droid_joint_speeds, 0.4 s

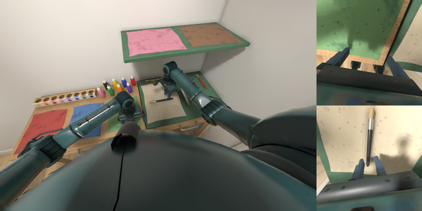R joints 42 12 -30 65 28 -98 94, 552 -184 855, 1 0 -100, 96 29 1, 30. L joints 42 20 -67 92 46 -93 61, 412 60 830, 0 0 -100, 0 -100 0, 110. Torso joints 476. Base. Head -13 54. Camera 100 -16 1394, 57 -13 -81, -22 -97 0

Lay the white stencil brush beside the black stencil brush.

[0.04, 0.20, -0.12, 0.00, 0.20, 0.06, -0.65, 0.71, 0.00, 0.00, 0.00, 0.00, 0.00, 0.00, 0.00, 0.00, 0.002, 0.000, 0.000, 0.000, 0.00, 0.00]
